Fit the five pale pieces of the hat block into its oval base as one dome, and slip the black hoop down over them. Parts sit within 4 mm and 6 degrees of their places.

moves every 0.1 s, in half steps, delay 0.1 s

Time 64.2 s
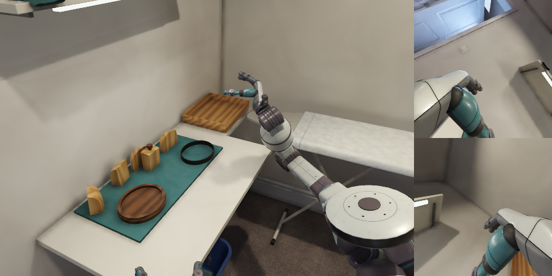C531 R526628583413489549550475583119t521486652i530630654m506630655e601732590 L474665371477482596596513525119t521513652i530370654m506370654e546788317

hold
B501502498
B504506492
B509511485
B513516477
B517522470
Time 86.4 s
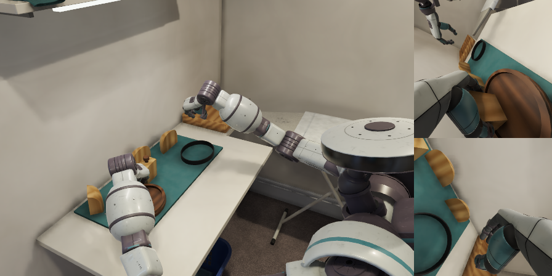C531 R484677602527579555410500544040t522528653i530588655m506588655e591688547 L420710501460590518455498411073t522488653i530395654m506394654e465692371

hold
Lt500477497i499515499m500509499
L500500500t500492500i500505500m500503500
Lt500501500i500499500m500499500
hold
Li500499500m500499500
L500498500t501500500i500499500m500499500
L500490500t500502500i500497500m500497500
L500478502t500508500i500493500m500493500
L500454502t499511500i500491500m500491500
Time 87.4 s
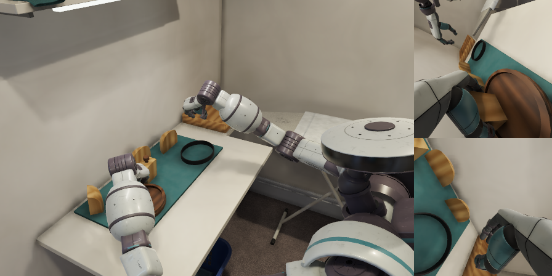C531 R484677602527579555410500544040t522528653i530588655m506588655e591688547 L420709501460590518455498411079t522491653i530392654m506391654e465692371

L500434500500498500500t499508500i500495500m500495500
L500422500503490495500t500503500
L501420504505480491500m500501500
L499422508506470487500t500499500
L499426516508466487500
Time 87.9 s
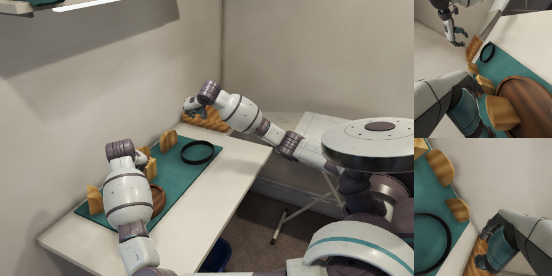C531 R484677602527579555410500544040t522528653i530588655m506588655e591688547 L420692501462591517462501407095t522500653i530384654m506384654e463685373

L498434525508466487500
L497438535510466488500e499468531
L499448547513464490500
L499460557513464490500
L500478565513466490500
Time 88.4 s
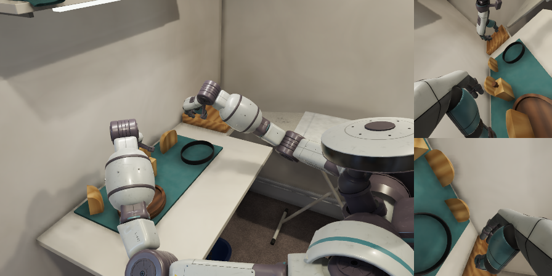C531 R484676602527579555410500544040t522528653i530588655m506588655e591687547 L419675509468594513494512401095t521500653i530384654m506385655e462676381

L497490571513466492500
L497502573513464494500
L499512571515464496500
L501520569516466498500
L501524569516466498500
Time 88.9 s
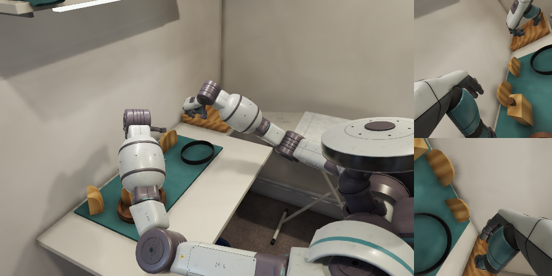C531 R484677602527579555410500544040t522528653i530588655m506588655e591688547 L419673527473595514528522407095t521500653i530384654m506385655e467675396

L501526569516464498500
L499526569516464499500
L501528569516466501500
L501528569517466503500e537508557
L501532569517464503500e542504560
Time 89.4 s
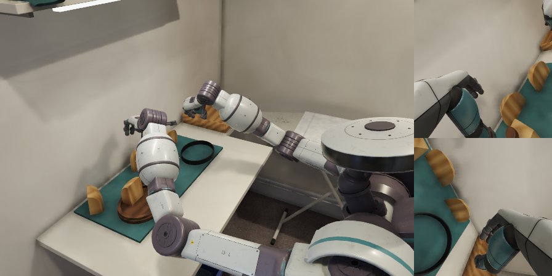C531 R484677602527579555410500544040t522528653i530588655m506588655e591688547 L419679546471594519557533425095t521500653i530384654m506385655e476678412

L502534566517464503500e540490561
L502536564517464505500e537476557
L501538559515466508500e535464555
L501540542511476506500e527472542
L500534526507486505500e516480526
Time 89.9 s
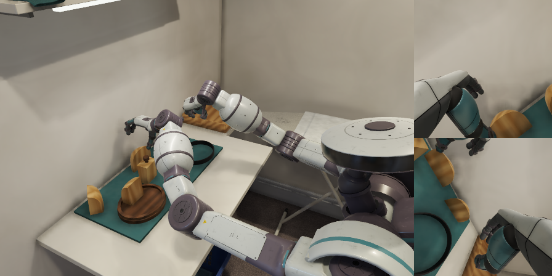C531 R484677602527579555410500544040t522528653i530588655m506588655e591688547 L419687563462590522576544453095t521500653i530384654m506385655e486673428

L498522511502492502500
hold
hold
hold
hold
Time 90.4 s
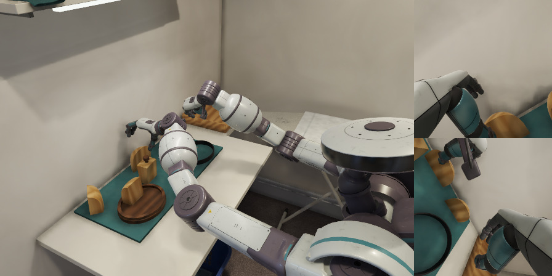C531 R484677602527579555410500544040t522528653i530588655m506588655e591688547 L418692566459589521579546460095t521500653i530384654m506385655e488670432

L500502500
L500504500
hold
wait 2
Lt500497500i500504500m500503500
Lt500494500i500508500m500507500
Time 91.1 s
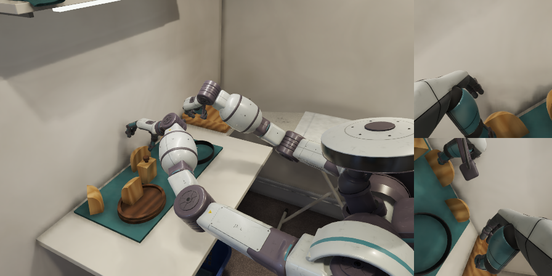C531 R484677602527579555410500544040t522528653i530588655m506588655e591688547 L419692567459589521579546459095t521499653i530384654m506385655e489670432

Lt500491500i500510500m500510500
Lt500489500i500511500m500511500
Lt500489500i500505500m500505500
Lt500497500i500505500m500505500
Lt500497500i500504500m500504500
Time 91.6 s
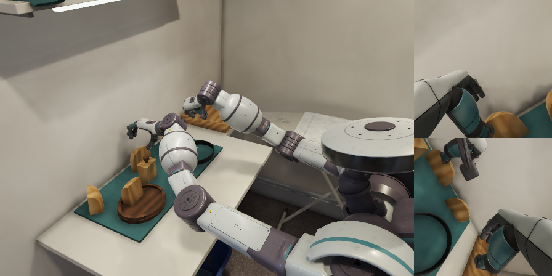C531 R484677602527579555410500544040t522528653i530588655m506588655e591688547 L419692567459589521579546459069t522486653i530397654m506397655e489670432

Lt500502500i500501500m500501500
Lt500494500i500504500m500502500
Lt499500500i500501500
Lt500499500m500501500
Lt500493499i500505499m500504499
L496516503t500499500i500499500m500501500e500496500
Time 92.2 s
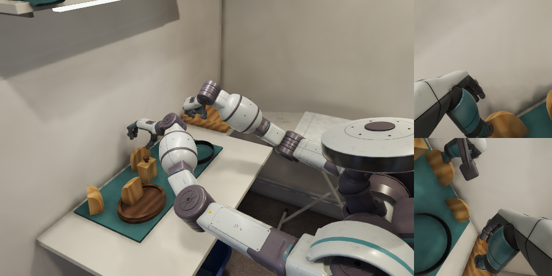C531 R484677602527579555410500544040t522528653i530588655m506588655e591688547 L419692567459589521579546459063t521484653i530401655m506400655e489670432

L491544509502502500500i500499500e499490504
L486562512e503490508
L481564511m500499500e508488513
L483554509500500500500e512488514
L486546504e510488515
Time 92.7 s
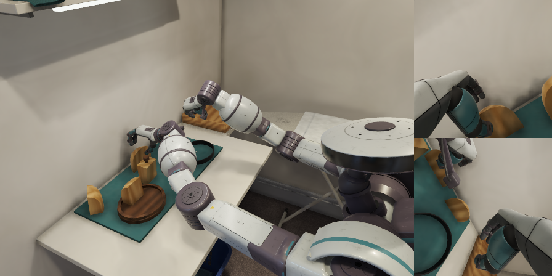C531 R484677602527579555410500544040t522528653i530588655m506588655e591688547 L416704569459589522578546459061t521483653i530401654m506401655e490668434

L490538504e512496514
L490528504
L494520503
L496514501
L498508502
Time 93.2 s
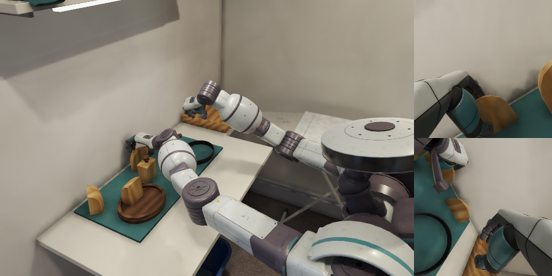C531 R484677602527579555410500544040t522528653i530588655m506588655e591688547 L413713570459589522579546459061t521483653i530401654m506401654e493667437

hold
L500500500
hold
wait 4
L500498500
hold
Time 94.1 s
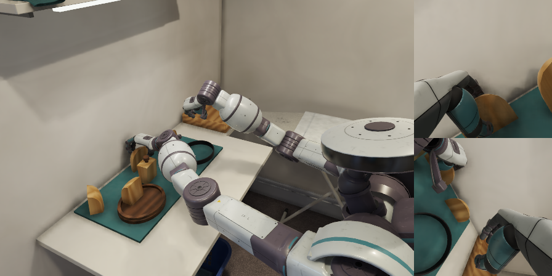C531 R484677602527579555410500544040t522528653i530588655m506588655e591688547 L413714570459589522578546459061t521483653i530401654m506401654e494668438

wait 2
Lt500496500i500503500m500504500
Lt500493500i500507500m500507500
Lt500490500i500510500m500510500
Lt500497500i500501500m500501500
Lt501490498i500505499m500502499
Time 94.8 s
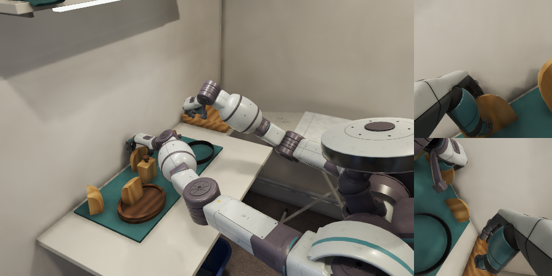C531 R484677602527579555410500544040t522528653i530588655m506588655e591688547 L413714570459589522578546459051t521478654i530407654m506407655e494668438

Lt502478495i500512498m500505498
Lt502472493i500518496m500509497
Lt502475494
L500496500t502473494i500521496m500512497
L502488500
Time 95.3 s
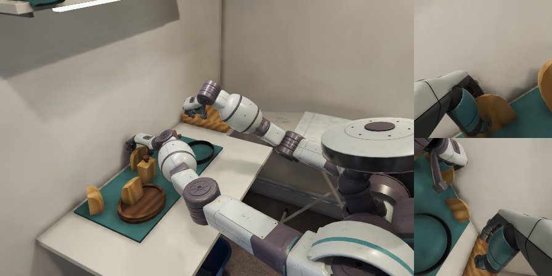C531 R484677602527579555410500544040t522528653i530588655m506588655e591688547 L413714570459589522578546459047t522474653i530407654m506407654e494668438

L504476497t502473493i499519496
L506466497t502472493m501509498
L507458495
L513454494t502474494i500515497m501507499
L513464494t502475494i500514497m500507498
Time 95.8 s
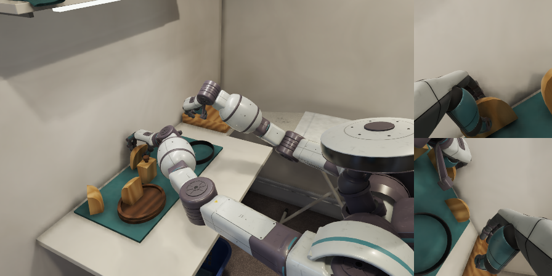C531 R484677602527579555410500544040t522528653i530588655m506588655e591688547 L414707570459589522578546459044t521474653i529410654m506410654e491666435

L508482497t502476494
Lt502477495i500513497m500507498
Lt502478495
L500498500m500506498
L500484498t502479495i499512497e496484499
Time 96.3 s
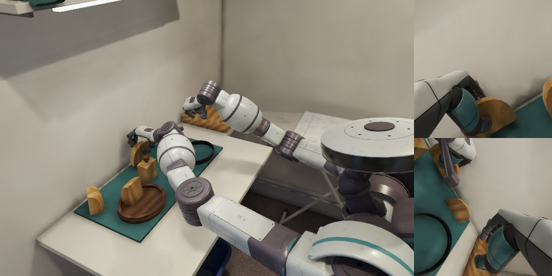C531 R484677602527579555410500544040t522528653i530588655m506588655e591688547 L416703569459589522578546459044t521474653i530410654m506410654e489664433

L502464498e491464495
L503442493500506500500e477456479
L504432487500518498500e457462460
L503432479497528496500t501477495i500513498e448468437
L504440473497534496500e445474432
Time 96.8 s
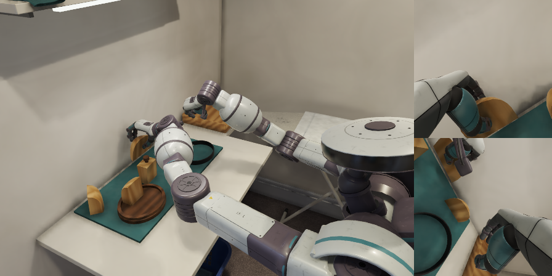C531 R485677602527579555410500544040t522528653i530588655m506588655e591688547 L416692568460589524576546454044t522474653i529410654m505410654e484656429

L507444468499538496500
L510450462499540494500
L511456456497540496500
L513462451497538496500t502479495
L516470447497538496500
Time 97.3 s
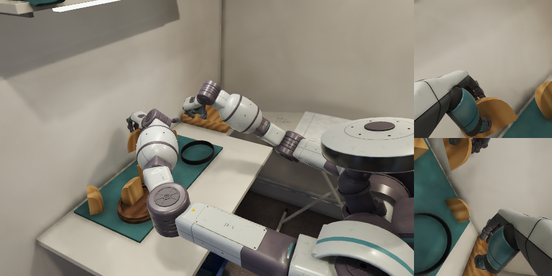C531 R484677602527579555410500544040t522528653i530588655m506588655e591688547 L419679560472590533558543431044t521474653i530410654m505409654e470651410

L518476445497540496500
L517484443497540496500
L517490443495540497500
L517492443495540497500
L517496443495540497500
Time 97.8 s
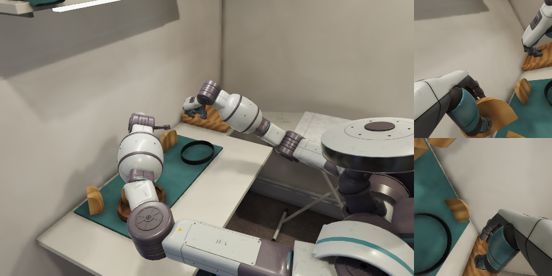C531 R484677602527579555410500544040t522528653i530588655m506588655e591688547 L424674545486591538531540414044t521474653i530410654m505409654e462651391

L517498443497540496500
L517500443497540496500
L517502443495538497500
L518504445496538499500
L518504445496540499500t501480496m501506499
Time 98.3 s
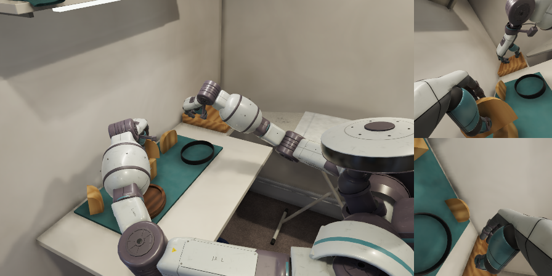C531 R484677602527579555410500544040t522528653i530588655m506588655e591688547 L430674530500593537499537407044t521474653i530410654m505409654e459658381

L518506445496540499500
L518508445496540499500
L518514447494540499500
L515520455496532499500i500512498e500508498
L511524468498522498500t501480496e499508496
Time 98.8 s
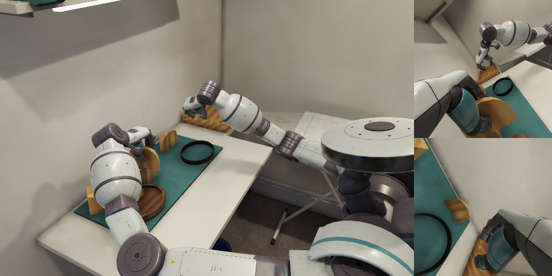C531 R484677602527579555410500544040t522528653i530588655m506588655e591688547 L435676516512594532466534412044t521474653i530410654m506409654e459663378

L505522481498512500500t501481496
Li499511497
Lm500505498
hold
hold
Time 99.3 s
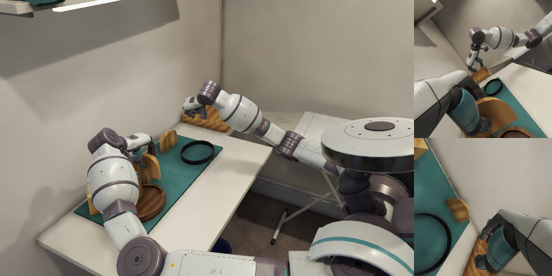C531 R484677602527579555410500544040t522528653i530588655m506588655e591688547 L437680511515594529457533416044t521474653i530410654m506409654e459665377

L497506496498500500500t502479496i500512498m500506499
L495514495496498501500t502476494i500515497m500509498
L497528494
L500540498i500516497
L500558500t502477495i500515497
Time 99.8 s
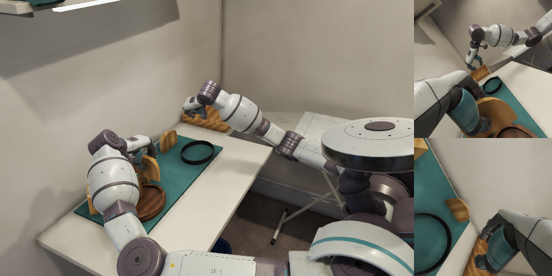C531 R484677602527579555410500544040t522528653i530588655m506588655e591688547 L436683510515595528458531415044t521474653i530410654m505410654e459666377

L500570500e505534493
L500572500e505534493
L500558500t502478495i499514497m501507498e505530495
L500540498t502479495i499513497e504520497
L497522496t502480496m501507499e501508496
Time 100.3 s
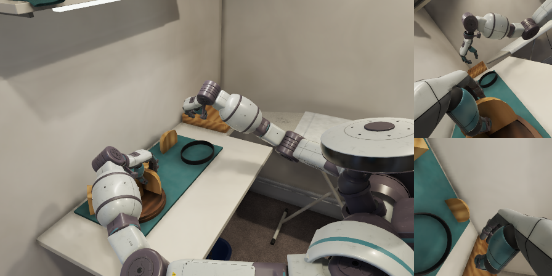C531 R484677602527579555410500544040t522528653i530588655m506588655e591688547 L436700510515595528458532415044t521474653i530410654m506410654e460675375

L499516496
L500518498
L500516502
L503512504t501480496i500512498
L505512503t501481496
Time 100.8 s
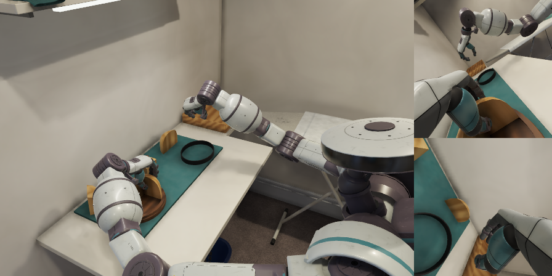C531 R484677602527579555410500544040t522528653i530588655m506588655e591688547 L436706510515595528458532415044t521474653i529410654m506410655e461677375

L504514501
Lt502482497i500512498
hold
Lt503481496i500513497m500508497
hold
L502510500
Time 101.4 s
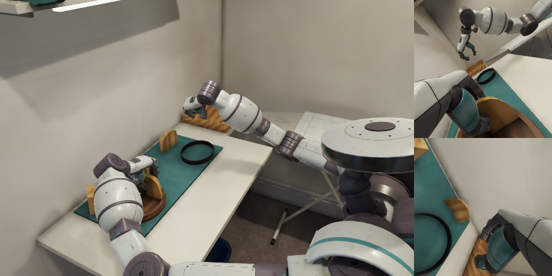C531 R485677602527579555410500544040t522528653i530588655m506588655e591688547 L436706510515595528458531415044t520474653i530410654m506409655e461678375

L502492500
L502472502t503478495i500515497m500509497
L502472502t503477495
L502484500502500500500
hold
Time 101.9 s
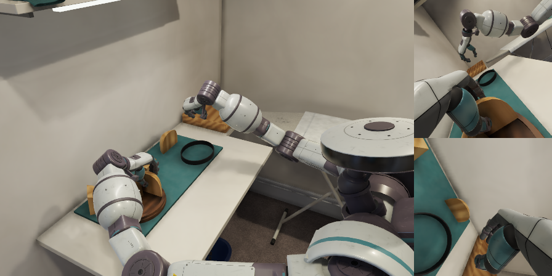C531 R484677602527579555410500544040t522528653i530588655m506588655e591688547 L436702511515595528458531415044t522474653i530410654m506410654e461676376

hold
L497502496503502504500
L497506494505502505500t502478495
L499510494
L500514498
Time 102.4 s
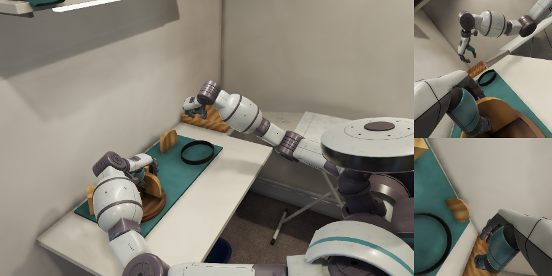C531 R484677602527579555410500544040t522528653i530588655m506588655e591688547 L436704510513595530456533416044t522474653i530410654m506410654e461677374

L500516502
L503514504
L503510504e500498500
L502508502
L500502500500500502500
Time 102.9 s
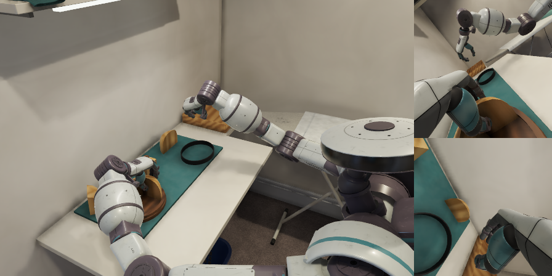C531 R484677602527579555410500544040t522528653i530588655m506588655e591688547 L436707510513594530456533416044t522474653i530410654m506410654e461679374

hold
L500502500
hold
R496502501t500498501i500502500m500502500 Lt501484497i500510498m500505499
R478506501t500495501i500505500m500505500 Lt500495500i500503500m500502500
R454512503t500492501i500509500m500508500 L500500500t500501500i500499500m500499500
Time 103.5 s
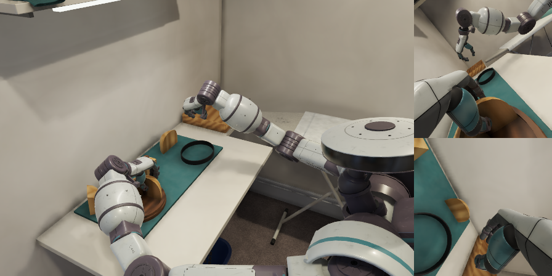C531 R484677602527579555410500544041t522527653i530588655m506589655e591688547 L436707510512595530456532416044t522474653i530410654m506410654e461679374

R424520506t500490500i500510500m500510500
R402528505t500490500i500510500m500510500 Li500499500m500499500
R392532507502500500500 Lt501500500i500499500m500499500
R392536507502500500500 L500498500t500503500i500497500m500497500
R396540506 L500492498t500508500i500493500m500493500
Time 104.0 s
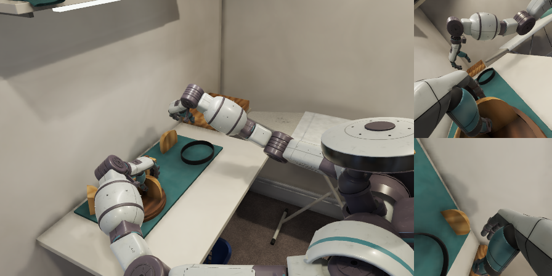C531 R464682604528579555411500545067t521515654i530602655m506602655e573684540 L436707510512595530456532416048t522476653i530408654m506408655e461679374

R402544505 L497480496500498498500t500509500i500491500m500492500
R428544503 L493464491495486497500t500506500i500495500m500495500
R458538503 L489452483493472493500t500502500
R484522502 L486448476491464491500
L484448474490462489500e484458452
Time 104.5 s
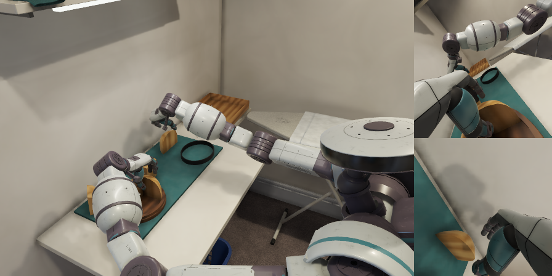C531 R443693605529579555411501545069t521514654i530603655m506603655e555677529 L435701508512595528466531411064t522484653i530400654m505400655e459675370

L481452471492462489500e486458450
L479456469494464489500e488462451
L477458467494464487500
L474458466496464486500
L474456466496462486500
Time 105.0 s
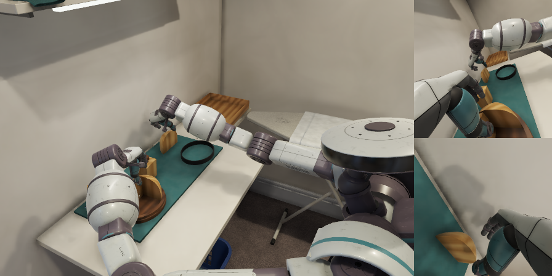C531 R442694605528579555411500545069t521514654i530603655m506603655e555678529 L430688500513596525501525403064t522484653i530400654m505400655e456665357

L476460463496462486500
L476460465498464488500
L476462463498464486500
L474462464500462486500e500464460
L474462464500462486500
